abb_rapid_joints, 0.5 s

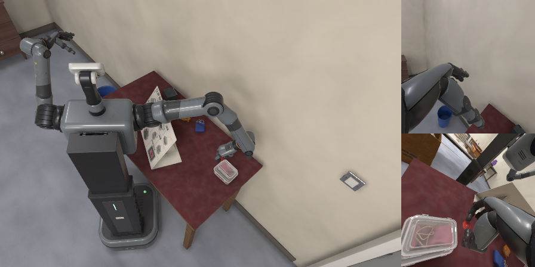R joints 25 116 -127 80 4 76 -22, 33 -604 133, 12 7 -99, -10 99 6, 7, tips 17 29 108, 25 61 109, 6 44 67, -13 41 59. L joints 31 26 13 128 51 -91 57, 571 200 507, 25 -75 -62, -97 -19 -16, 96, tips 17 13 122, 29 -106 123, 6 -107 125, -18 -107 121. Torso joints 748. Base. Camera -715 -270 1476, 56 -14 -81, -10 -99 10
T_ROB_R: MoveAbsJ [25.1,115.8,-127.2,80.3,3.7,75.7,-22.3], vmax, fine, tool0;
T_ROB_R: g_MoveTo 7.5;
T_ROB_R: Set_thumb [17.1,28.5,107.5];
T_ROB_R: Set_index [25.2,61.2,108.9];
T_ROB_R: Set_middle [5.6,43.8,66.9];
T_ROB_R: Set_ring [-13.4,41.4,59.5];
T_ROB_L: MoveAbsJ [30.9,26.5,13.4,128.2,51.0,-90.7,57.0], vmax, fine, tool0;
T_ROB_L: g_MoveTo 96.0;
T_ROB_L: Set_thumb [16.8,12.7,122.0];
T_ROB_L: Set_index [29.1,-106.0,123.5];
T_ROB_L: Set_middle [5.6,-106.9,124.6];
T_ROB_L: Set_ring [-18.0,-107.0,121.0];
Set_torso [747.7];
Set_base [0.0,0.0,0.0];

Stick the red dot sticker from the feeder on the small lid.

T_ROB_R: MoveAbsJ [20.3,108.4,-131.7,70.8,14.9,78.1,-17.5], vmax, fine, tool0;
T_ROB_R: g_MoveTo 5.0;
T_ROB_R: Set_thumb [17.6,30.1,106.4];
T_ROB_R: Set_index [25.2,58.2,108.1];
T_ROB_R: Set_middle [5.6,43.8,66.8];
T_ROB_R: Set_ring [-13.2,41.5,60.1];
T_ROB_L: Set_index [29.1,-105.9,123.5];
